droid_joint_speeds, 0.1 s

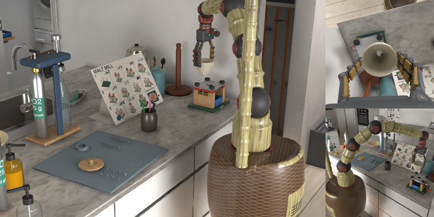R joints 41 28 16 63 0 74 -34, 556 -461 255, -1 1 -100, 14 99 1, 100. Torso joints 254. Base. Camera -794 1714 990, 56 -75 -36, -80 -60 0

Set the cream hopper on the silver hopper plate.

[0.13, 0.20, 0.02, -0.11, 0.00, -0.11, -0.13, 0.28, 0.000, 0.000, 0.000, 0.00]
